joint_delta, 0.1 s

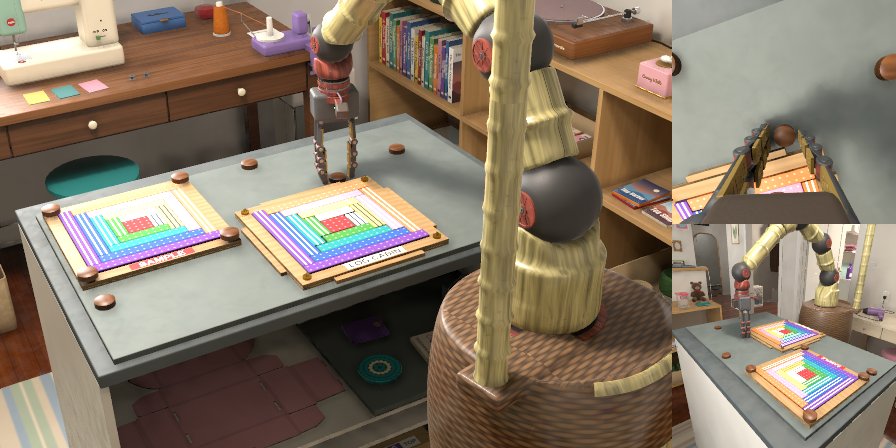R joints 11 31 21 79 0 48 16, 672 -120 38, 0 0 -100, -45 -89 0, 46. Torso joints 213. Base. Camera -697 990 920, 68 -54 -50, -64 -77 -3

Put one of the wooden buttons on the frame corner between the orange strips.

R500501502501500496500500 B500500500
